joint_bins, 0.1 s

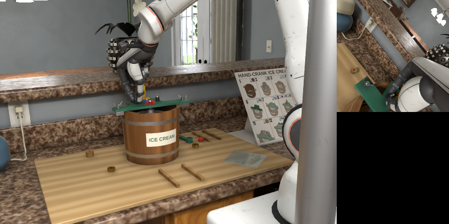R joints -14 10 102 -23 32 0, 691 142 217, 10 -14 -99, 97 25 6, 0, tips 18 51 176, 23 82 178, 9 63 91, -14 61 81, -31 58 73. Torso joints 572. Base. Camera -346 516 430, 88 -42 -24, -44 -90 -3

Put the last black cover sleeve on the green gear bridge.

128 128 128 128 128 128 2 128 128 128 128 128 128 128 128 128 128 128 128 128 128 128 128 128 128 128
